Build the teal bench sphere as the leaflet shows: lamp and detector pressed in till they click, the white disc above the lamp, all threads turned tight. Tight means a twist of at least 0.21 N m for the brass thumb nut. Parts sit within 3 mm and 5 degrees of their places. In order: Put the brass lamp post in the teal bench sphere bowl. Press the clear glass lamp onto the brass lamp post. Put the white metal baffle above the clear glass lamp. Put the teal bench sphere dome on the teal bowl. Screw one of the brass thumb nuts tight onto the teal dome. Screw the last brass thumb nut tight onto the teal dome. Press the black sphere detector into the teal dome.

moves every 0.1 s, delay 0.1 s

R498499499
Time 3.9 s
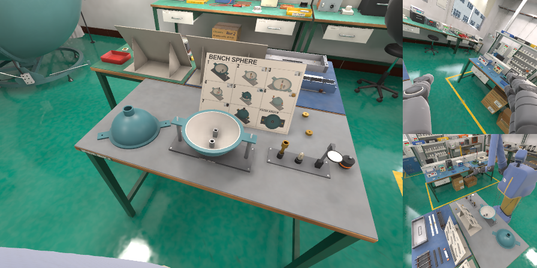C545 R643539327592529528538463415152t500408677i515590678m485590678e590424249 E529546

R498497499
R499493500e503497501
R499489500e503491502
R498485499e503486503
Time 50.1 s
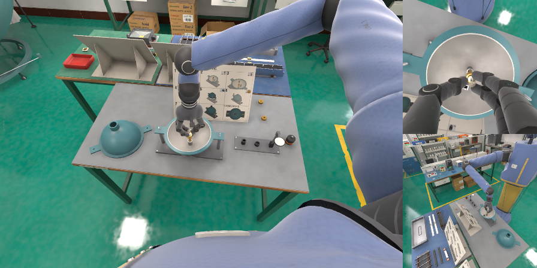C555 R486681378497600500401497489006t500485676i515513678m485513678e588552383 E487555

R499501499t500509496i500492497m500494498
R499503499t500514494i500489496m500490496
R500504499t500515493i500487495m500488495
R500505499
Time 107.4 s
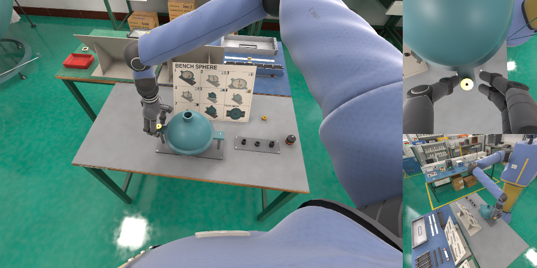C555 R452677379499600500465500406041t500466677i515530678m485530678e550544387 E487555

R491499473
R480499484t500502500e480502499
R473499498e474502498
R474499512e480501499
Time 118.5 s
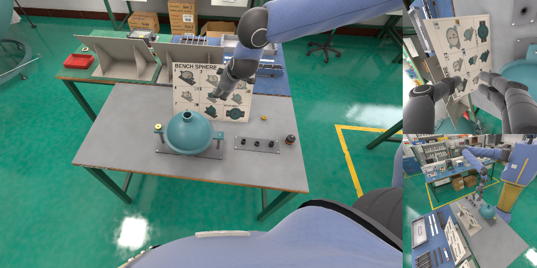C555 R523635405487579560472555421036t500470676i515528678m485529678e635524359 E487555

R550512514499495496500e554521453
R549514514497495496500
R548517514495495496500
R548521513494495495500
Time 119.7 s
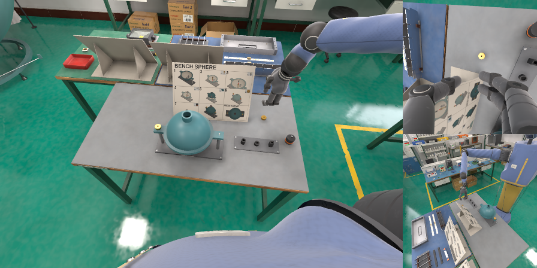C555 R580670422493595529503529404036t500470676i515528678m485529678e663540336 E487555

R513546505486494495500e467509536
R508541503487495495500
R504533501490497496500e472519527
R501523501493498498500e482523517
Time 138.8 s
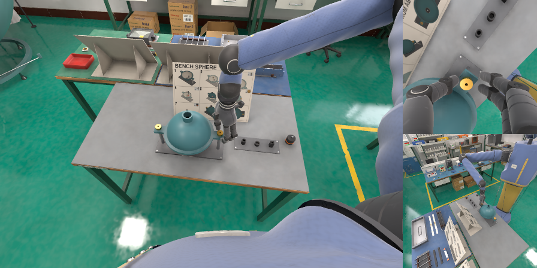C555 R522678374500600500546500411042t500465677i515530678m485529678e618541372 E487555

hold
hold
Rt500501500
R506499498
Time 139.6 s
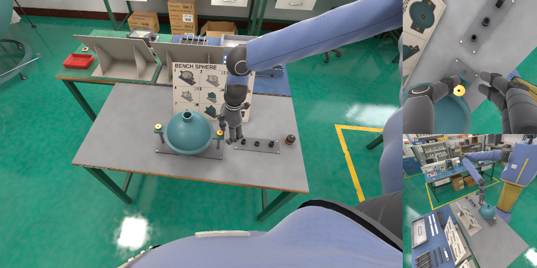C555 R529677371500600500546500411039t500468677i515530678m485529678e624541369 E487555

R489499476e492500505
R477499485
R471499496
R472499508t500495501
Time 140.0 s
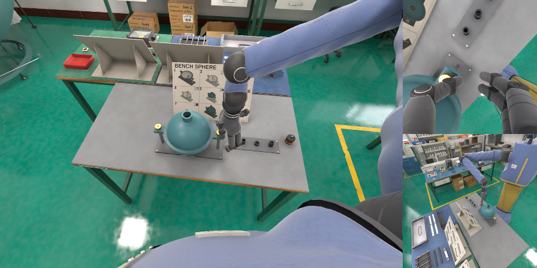C555 R525677363500600500545500411032t500474675i515530678m485529678e621541371 E487555

R478499520t500492502
R492499526t500489502
R510500525500500500500t500488502
R523499515t500493501e524498488
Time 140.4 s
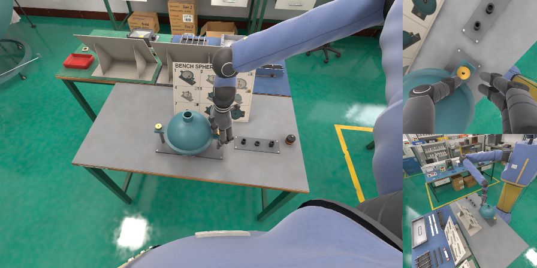C555 R519677371500600500546500411038t500468676i515530678m485529678e615541374 E487555

R527498503t500499500e526497486
R522498490t500503500
R517499479t500504500
R505498476
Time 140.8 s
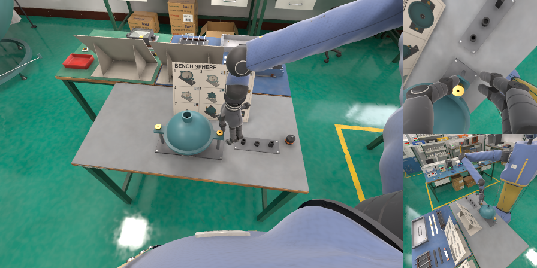C555 R529677371500600500546500411041t500466677i515530678m485529678e624541369 E487555

R489499477t500502500
R477499484t500501500
R470499495e473500515
R472499508t500495501
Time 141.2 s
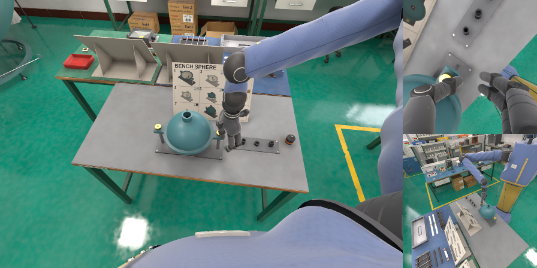C555 R524677363500600500546500411033t500474675i515530678m485529678e622542370 E487555

R478500520t500492501
R492500526t500490502
R510499525t500490502
R523499515
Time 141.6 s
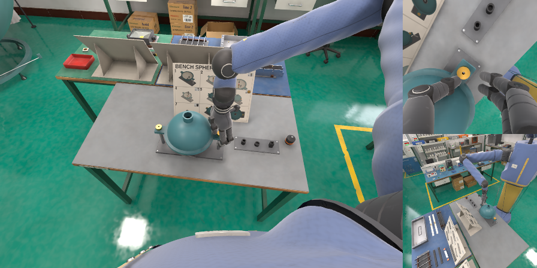C555 R519678371501600500546500411039t500468676i515530678m485529678e615542374 E487555

R526498502t500500501e526498486
R523498490t500503500
R517498479
R505498476
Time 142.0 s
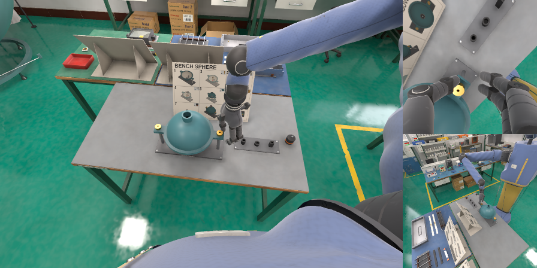C555 R529677371500600500546500411040t500467677i515530678m485529678e624541369 E487555

R489499477
R477499485
R471499495e475500514
R473500508t500495501e477500512
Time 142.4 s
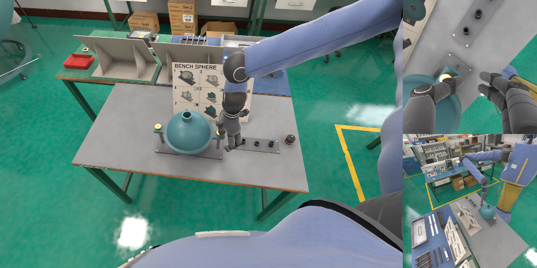C555 R524677363500600500546500411033t500474675i515530678m485529678e622542370 E487555

R478500520t500492502e482499509
R491500526t500488503
R509499526t500486503
R517500516t500491502
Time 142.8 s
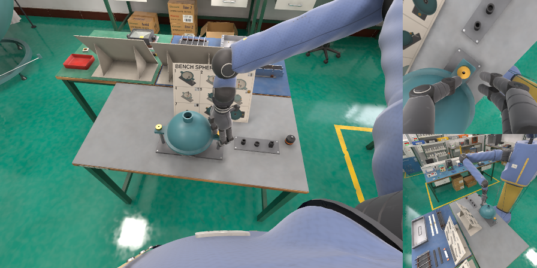C555 R519678371501600500546500411038t500469677i515530678m485529678e614541375 E487555

R510498506t500499500
R501498500t500504499
Rt500505499
hold
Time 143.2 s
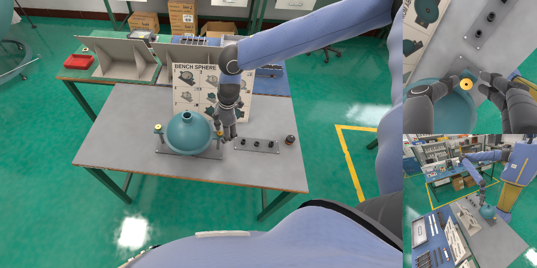C555 R522678374500600500546500411040t500466677i515530678m485529678e618541372 E487555

hold
R511499497
R522499493
R522499483
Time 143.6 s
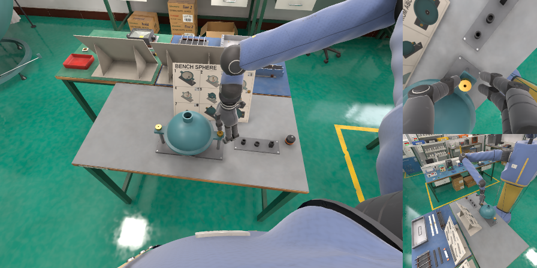C555 R526678373500600500546500411039t500468677i515530678m485529678e620541371 E487555

R515499475e517501490
R497499475e500502500
R481498480t500501500e485501509
R473498490
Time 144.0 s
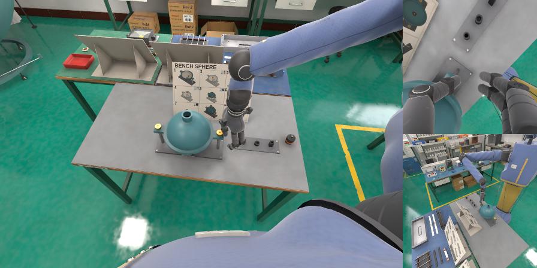C555 R528677365500600500546500411036t500471676i515530678m485529678e625541368 E487555

R470499501t500497501
R475500514t500494501
R484500524t500491502
R502499527t500488503
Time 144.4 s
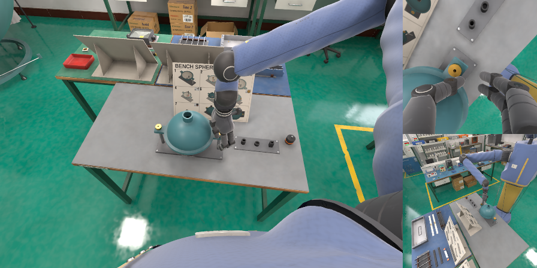C555 R519677366500600500546500411031t500475675i515530678m485529678e615542374 E487555

R518499522500499500500t500490502
R525499515500492500500t500495501e526497487
R521499508501485500500t500504500i500496500m500497500e521496489
R498499503501481500500e498496501
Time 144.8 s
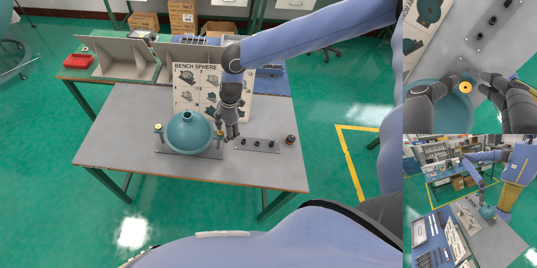C555 R526677375500600499553499415043t500464677i515530678m485529678e620540371 E487555

R475500499500482500500t500507499i500497500
R476501499500488499500t500503499m500499500
R490500499t500505498i500497499m500497499
Rt500501500i500499500m500500501
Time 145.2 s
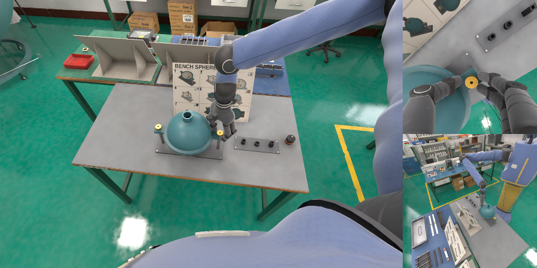C555 R520679375501600500570499429032t500471676i515526678m485526678e615540374 E487555

Rt500503500i500498500m500498500
Rt500505499i500496499m500496499
Rt500499501i500501501m500501501
R497499499t500498501m500502501
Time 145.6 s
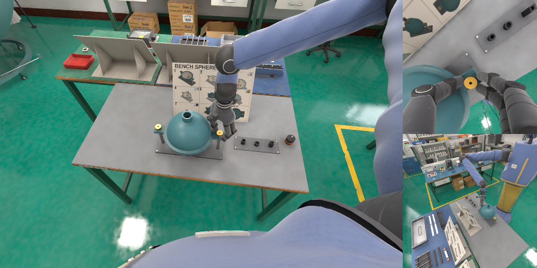C555 R520679375500600500570500428025t500476675i515523677m485523677e615540374 E487555

R497498499i500503501
hold
Rm500501500
hold
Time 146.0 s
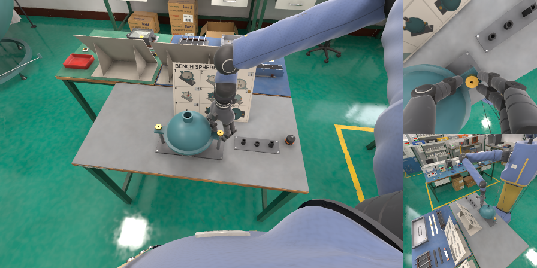C555 R520678375500600500570499428030t500473677i515526678m485526678e615540374 E487555

hold
R499499499500502500500t500505500i500495500m500495500
R499499499500504500500
Rt500505500i500495500m500499500
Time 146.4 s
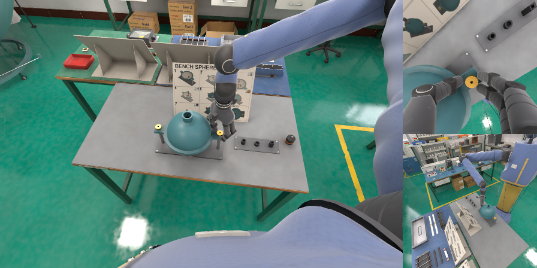C555 R520678375500600500568499427027t500475677i515524678m485525679e615540374 E487555

Rt500505500i500500499
Rt500505500
Rt500501499i500498499m500498499
Rt500508496i500491498m500490497
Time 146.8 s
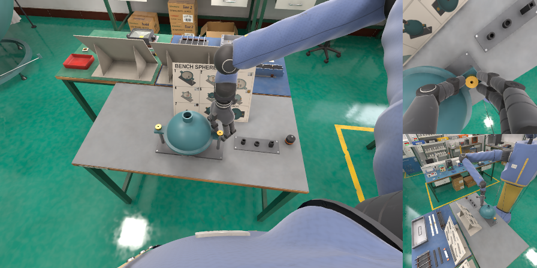C555 R520678375500600500567499426022t500480677i515524678m485526679e615540374 E487555

R500499498500501500500t500516493i500484496m500483495
R499499499500508500500t500523489i500481493m500479492
R499499499500516500500t500522490m500484494
R499498499501519500500t500517493i500486495m500489496
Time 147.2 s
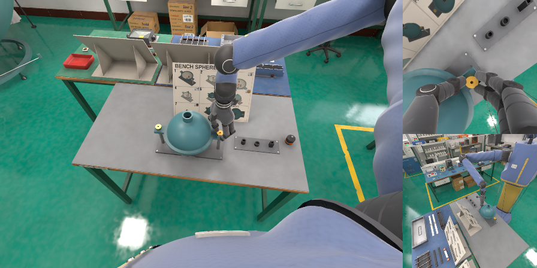C555 R520679375500600499561499421015t500482675i515520677m485520677e615541374 E487555

R499498499501520500500t500517493e505503498
R499498499500520500500t500520492i500484495m500487496
R499498499500520500500t500522490i500482494m500485495
R499498499500520500500i500482493
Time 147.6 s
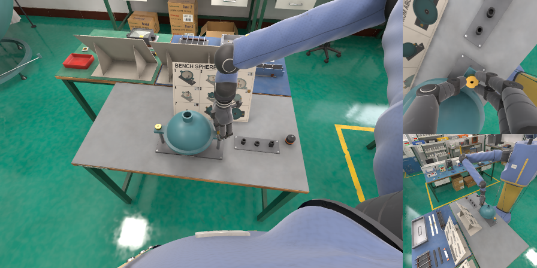C555 R520678376500600500535500406015t500482676i515520678m485520677e616541373 E487555

R499498499500520500500e505504498
R499498499500520500500
R499498499500519500500
R498498499500512500500
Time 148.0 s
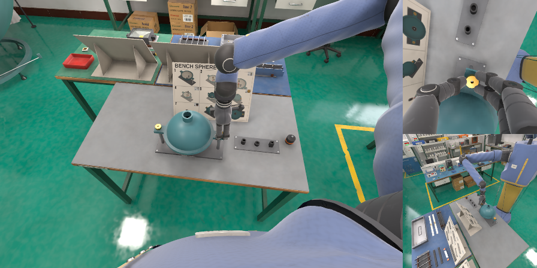C555 R520678376500600500507500400014t500482676i515520678m485519677e616543373 E487555

hold
hold
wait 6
R498498499501497500500t500511496i500490497m500493498
R498498498501493500500t500499500i500499500m500499500e500497500
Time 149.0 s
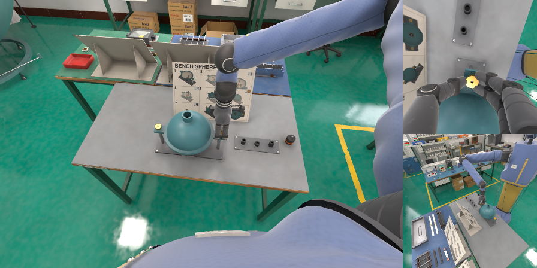C555 R520678376501600499500499400014t500482676i515520678m485519677e617544373 E487555

R498498498500491500500t500498500i500501500m500501500
R498499499500490501500t500498500i500503500m500503500
R499499499500489500500t500498500i500503500m500504500
R500499499500489500500t500494500i500505500m500507500
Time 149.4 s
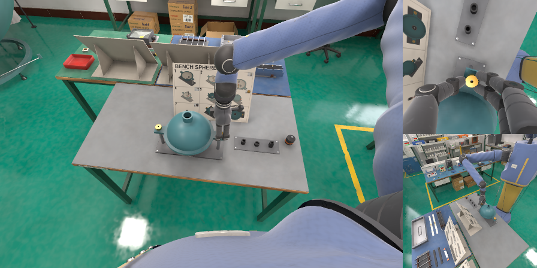C555 R520679376500600500513500401019t500480676i515522678m485520677e616543373 E487555

R499499499500493500500t500493500i500505500m500506500
Rm500503500
hold
Ri500501500
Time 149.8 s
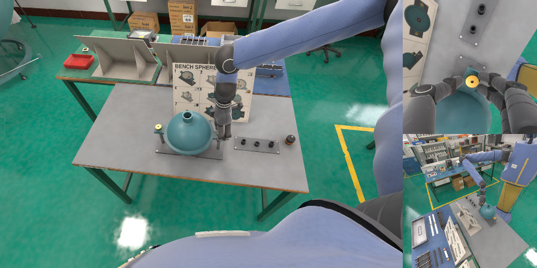C555 R520679376500600499524499403032t500473676i515527678m485527677e616543373 E487555

Ri500499500m500500501
Ri500499500
R500499498
hold
R500499499
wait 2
R499489499501499500500i500501500
R501480501503499500500t500495500i500506500m500504499
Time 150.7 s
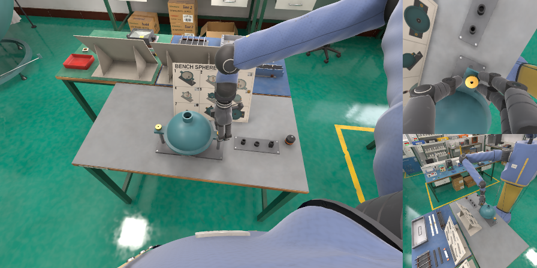C555 R520679376500600499523499403032t500472676i515527678m485527678e616543373 E487555

R506477504507497500500t500487501i500513500m500512500e512484493
R513481507512495500500t500488500i500511500
R521484506515494500500t500492500
R529488504517494500500
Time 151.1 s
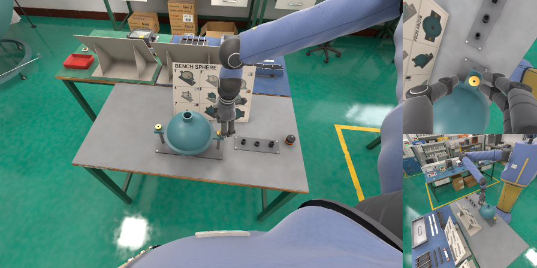C555 R523670378500600509528509404051t500462677i515537678m485536678e621537370 E487555

R534492500517494499500
R536495497517493498500e538507475
R537498496517493496500e539509471
R539500495516493495500e545523464
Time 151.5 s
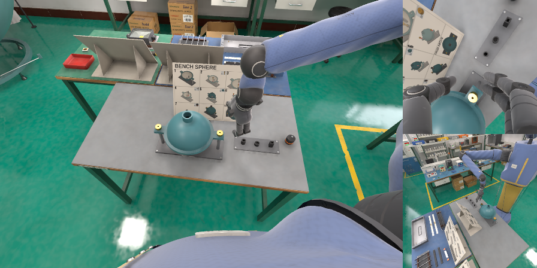C555 R537667380498594533537532413057t500459676i515539678m485539678e636538361 E487555

R542502494516493494500e552532456
R545503493515493493500
R546506493512493491500
R545507493510494490500
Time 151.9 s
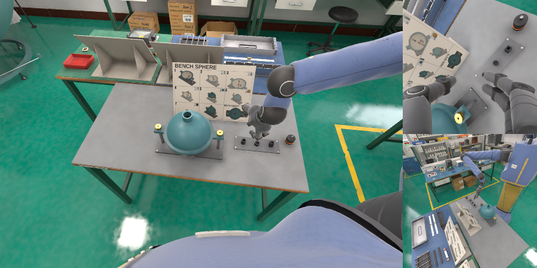C555 R556667379500585553550546427057t500459676i515539678m485539678e656547345 E487555

R545510493507494488500
R547512493504495486500e537511447
R546515494501495485500e528505457
R545518494498495484500
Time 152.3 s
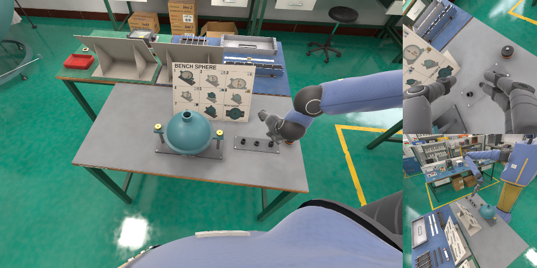C555 R576672377509578562564543436057t500459676i515539678m485539678e671554325 E487555

R540519496495496484500e507508487
R536521498493497485500e498508502
R530523499492498486500e490507515
R525524501492499486500e486515522
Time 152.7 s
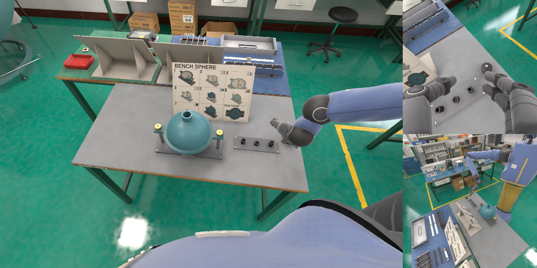C555 R595681376523578558576523439057t500459676i515539678m485539678e675555319 E487555

R518521501493499488500e483515522
R511519501494500491500e484513522
R506513503496500494500e488508516
R503509503
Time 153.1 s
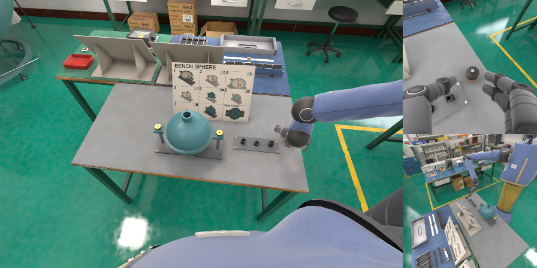C555 R605691377535579551580504440057t500459676i515539678m485539678e669561327 E487555

R502505503
R500502501
R499500500
hold
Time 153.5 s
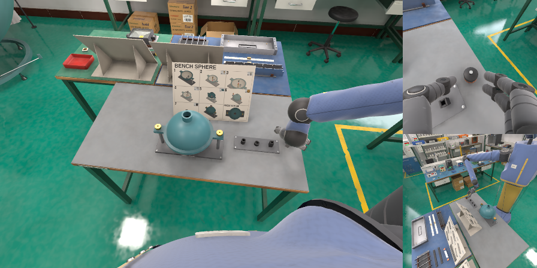C555 R606694378537579550580501440057t500459676i515539678m485539678e668562329 E487555

R498499499
hold
hold
hold
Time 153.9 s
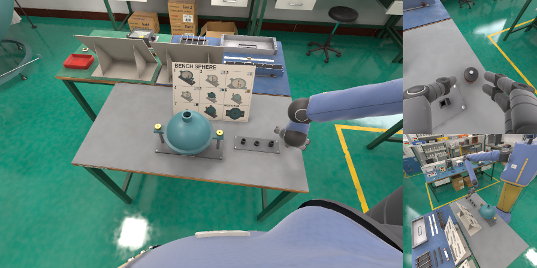C555 R606695378537579550580501440057t500459676i515539678m485539678e667562329 E487555

hold
hold
R498497498
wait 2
R498499499
R500504500
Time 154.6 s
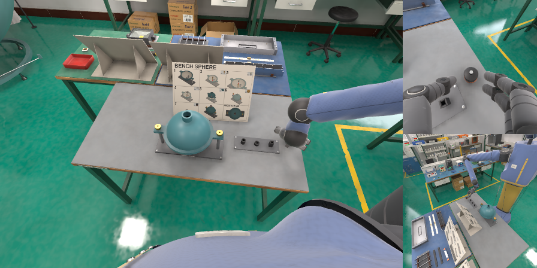C555 R606695378537579550580501440057t500459676i515539678m485539678e668562329 E487555

R502508502499501500500
R503510502
R502511503
R503511505500500499500
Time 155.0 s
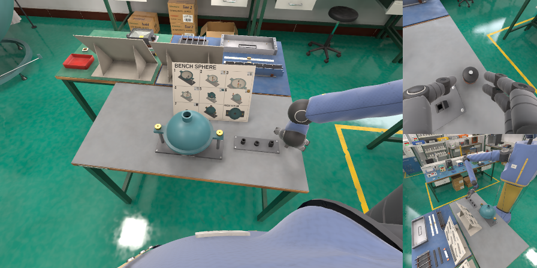C555 R608699379537579549579500439057t500459676i515539678m485539678e667563329 E487555

R504510506
R504510506
R505510506t500504500i500496500m500495500
R503506503t500505500i500495500
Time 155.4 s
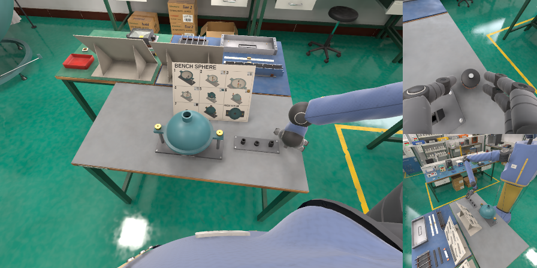C555 R610705383538579548579499439057t500459676i515539678m485539678e667565329 E487555

R500501500t500505500i500495500m500495500
R498499499t500505500i500495500m500494500
Rt500505500i500495500m500494500
Rt500505500i500495500m500494500
